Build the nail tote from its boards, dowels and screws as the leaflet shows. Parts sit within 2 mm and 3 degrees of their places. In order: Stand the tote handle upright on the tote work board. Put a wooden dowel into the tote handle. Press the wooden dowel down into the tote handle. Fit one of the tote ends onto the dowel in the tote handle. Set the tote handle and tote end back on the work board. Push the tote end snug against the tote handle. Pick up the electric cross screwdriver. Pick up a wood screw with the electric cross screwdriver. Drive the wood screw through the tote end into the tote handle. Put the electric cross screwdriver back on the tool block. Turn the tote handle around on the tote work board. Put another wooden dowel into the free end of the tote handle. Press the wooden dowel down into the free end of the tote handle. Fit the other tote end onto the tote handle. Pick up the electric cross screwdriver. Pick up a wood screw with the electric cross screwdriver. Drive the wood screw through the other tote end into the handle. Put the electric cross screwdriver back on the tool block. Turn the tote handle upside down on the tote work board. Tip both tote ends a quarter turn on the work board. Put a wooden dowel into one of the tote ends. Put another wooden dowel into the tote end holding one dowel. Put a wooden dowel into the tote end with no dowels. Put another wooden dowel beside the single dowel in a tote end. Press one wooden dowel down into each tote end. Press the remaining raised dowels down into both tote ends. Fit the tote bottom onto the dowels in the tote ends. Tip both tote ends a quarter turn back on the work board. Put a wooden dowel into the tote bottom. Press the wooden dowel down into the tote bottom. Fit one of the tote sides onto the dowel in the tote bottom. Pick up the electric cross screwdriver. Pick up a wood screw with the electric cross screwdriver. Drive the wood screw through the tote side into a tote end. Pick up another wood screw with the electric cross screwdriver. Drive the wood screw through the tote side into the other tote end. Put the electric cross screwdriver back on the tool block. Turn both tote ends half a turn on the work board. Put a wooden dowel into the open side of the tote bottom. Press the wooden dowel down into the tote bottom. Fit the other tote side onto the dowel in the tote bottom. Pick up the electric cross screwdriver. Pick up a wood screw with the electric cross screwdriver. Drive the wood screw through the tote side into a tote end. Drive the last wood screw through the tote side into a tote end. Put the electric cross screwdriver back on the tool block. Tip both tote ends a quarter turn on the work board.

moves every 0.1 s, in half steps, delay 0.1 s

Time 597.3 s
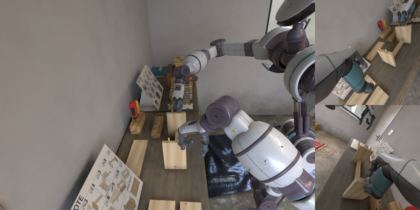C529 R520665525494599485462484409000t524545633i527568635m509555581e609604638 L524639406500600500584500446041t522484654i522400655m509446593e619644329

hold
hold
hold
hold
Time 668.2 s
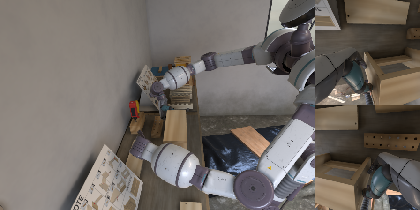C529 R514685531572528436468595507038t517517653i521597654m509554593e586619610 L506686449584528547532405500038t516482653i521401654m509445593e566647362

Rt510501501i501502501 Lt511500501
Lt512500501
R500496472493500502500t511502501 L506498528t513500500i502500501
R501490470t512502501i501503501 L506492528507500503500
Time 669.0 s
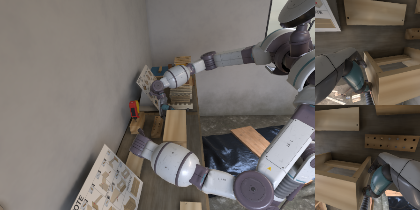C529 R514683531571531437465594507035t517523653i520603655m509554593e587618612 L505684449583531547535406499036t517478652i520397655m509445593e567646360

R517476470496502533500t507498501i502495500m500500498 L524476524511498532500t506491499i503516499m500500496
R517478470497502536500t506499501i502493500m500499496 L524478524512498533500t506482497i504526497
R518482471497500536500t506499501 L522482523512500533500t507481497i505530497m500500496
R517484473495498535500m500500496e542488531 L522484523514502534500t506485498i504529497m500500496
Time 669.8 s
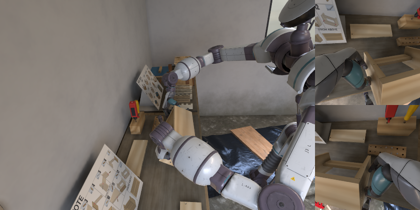C529 R517678530551562440429569511034t512526652i520606654m509554586e604612626 L509679449562562548572430498015t521461651i521406654m509445585e579644345

R518496471495498535500m500500497 L525498523516506534500t501511502i501503500m500500496
R517498470495496535500m500501497 L525500523514506534500t502509501i501504500m500500498
R518502471494494533500 L524502522514506534500t503507501i501506500m500500501
R520504472494494533500 L524504522514508534500t504505501i502507500m500500504
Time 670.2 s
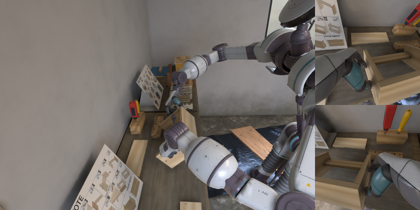C529 R519678530534574442415550514035t512525652i520607654m509554582e613611631 L511679449546574550586449496032t518474652i520398655m509445581e588645337

R520504472494494536500 L524506522514508534500t504504501i501507500m500500505
R520504472495494535500 L525506523514508534500t505501501i502510500m500500505
R518506471495494535500e532508511 L524506522514508534500t505495500i502514500m500500502
R517508470497494536500 L524510522512508533500t505487498i503522498m500500499e548508479
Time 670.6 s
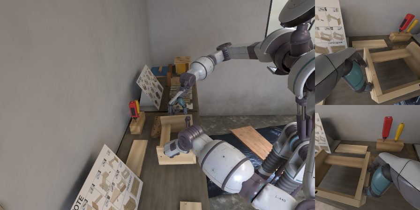C529 R521680529516581444405529514036t513524652i520607654m509555581e622612634 L513681448527581551596471494039t517480653i520395655m509445586e598645331

R517512470497492536500 L524516522512508533500t505478496i504531496m500500497e548510482
R515520468497492536500 L522528523511508534500t505474495i505531495m500500496
R515532468497492536500 L521544525510508536500t504476496i504525496m500500496
R514538470497492536500 L521552528508508538500t502495500i502510499m500500496
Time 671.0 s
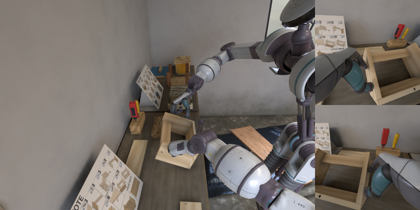C529 R523682529497584446401506515036t513524652i520605654m509555581e629613636 L514681447510584554599493493022t521470652i522409654m509445584e607645326

R514534470496492537500 L526546528510508536500t499520504i499488503m500500508
R516530467497492539500 L526542528508508535500t498523504i498482503m500499509
R516530464497492539500 L524544527508510532500t499519502i499483502m500499509
R510530465496492533500 L516540525507510526500t501512500i500490500m500500505
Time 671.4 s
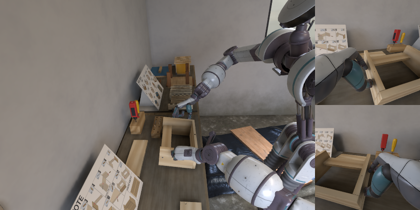C529 R524690530479583449402484514035t515524652i520604654m509555581e638622636 L516690448489582556598518493029t521474653i521404655m509446588e621653326

R506530467496490525500 L511538524506510518500t504510500
R505526465496490515500 L507544523504508514500i501499500
R502526466495490509500 L504546524t504514502i502503500
R502522466e496526489 L506542525t504519503i503508500
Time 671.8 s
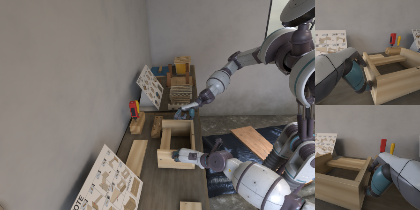C529 R525694529467580450406469514032t515529651i519608654m509555581e645631634 L517694448480579558595530490034t520472650i519391654m509446592e628656327

R499522466e492526488 L504542527t504521504i503511501
R496522466 L501544527t503525504i503513501
R496522466497492503500 Lt503528504i503514501
Lt502532503i503513500
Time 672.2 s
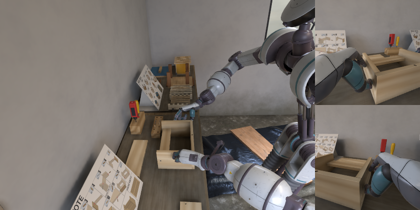C529 R526695529466579449406468513030t516532650i519611654m509555581e645631634 L518694447481579559594532489029t522469651i520394655m509446592e628655326

Lt502535502i503512499
Lt502537502i503510499
Lt501540501
Lt501541501
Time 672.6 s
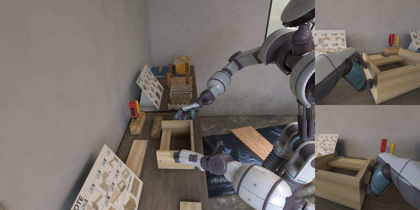C529 R526695529466579449406468513030t516533650i519612654m509555581e645631634 L517694447481578559594531488025t523470651i521403654m509446592e628655325

R492520468t506489503i503485501 L502542530t501544499i503503500
R494518472 L504542527t501545498i503501500
R495516478 L505540522t501546497i502499500
R497514482 L506536518t500546497i501498501
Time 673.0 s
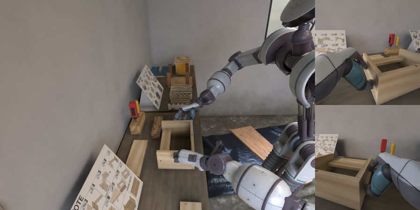C529 R526695529466579449406468513030t516532650i519611654m509555581e645631634 L517694447481579559594531488026t524473652i522406654m509446592e627654325

R497510487 L506534512t499546496i500496501
R499508492 L508532506t498538498i499495501
R501504498t503490502i502493500 L508530499t496519500i498496500
R501502508t503488502m500500501 L508526493t494510500
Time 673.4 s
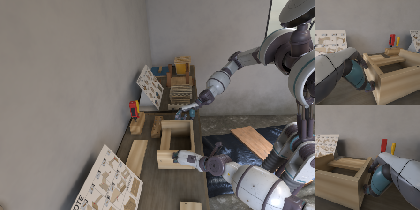C529 R526695530467578447406468511026t519531651i520601655m509555581e646630634 L516694446481578560594532488033t527478653i523403655m509446592e627653324

R502498517m500500503 L500510487t496501500i499504500
R502496522t500488501i500501500m500500507 L498494478t500481500i502519498m500500497
R503502518i499502500m500500508 L499500482t500502500i500499500m500500501
Rm500500508 Lt500501500m500500501
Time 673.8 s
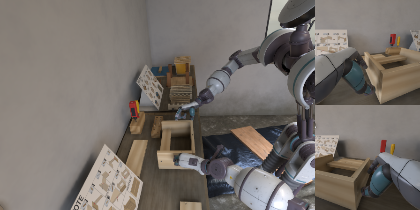C529 R526694533467578447406467511036t522520653i522598655m509555584e648628636 L517696443479578559594533489042t522488654i522406655m509446592e631654324

Rm500500506 Lt499503499
L501506498t500496500
R500500500 L500500500500500500500
Lt500498500
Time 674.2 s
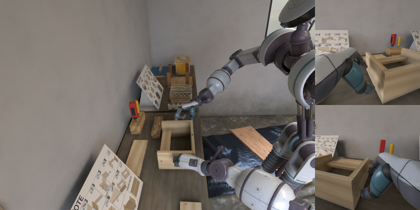C529 R526694534467578447406467511041t522516653i521600655m509555593e648628636 L516696442479578559594533489043t521487653i521400655m509446593e631653323

R500504500 L499504502
R501510498 L502510501500500497500
hold
hold
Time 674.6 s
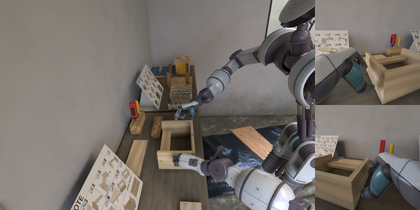C529 R526694534467578447406467511041t522516653i521600655m509555593e648628636 L516696442479578559594533489041t521484653i521400655m509446593e631653324

hold
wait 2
R501506498 L501506498
hold
hold
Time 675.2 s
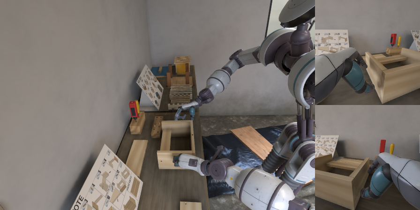C529 R526695534467578447406467511041t522516653i521600655m509555593e648628636 L516696442480578559594533489041t521485653i521400655m509446593e631653324

hold
Ri500501500
Rt499496501i500506501
Rt499488502i500512501
Rt500477500i501523499
Rt501479499i501523498
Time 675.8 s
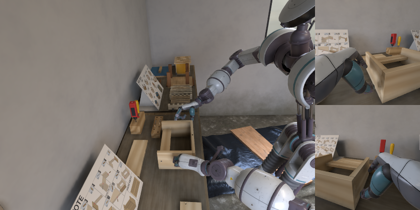C529 R526695534467578447406467511054t521508655i521609656m509555593e648628635 L516696442480578559594533489041t521485653i521400655m509446593e631653324

Rt501484498
Rt500491498
Ri500502500
Ri500501500
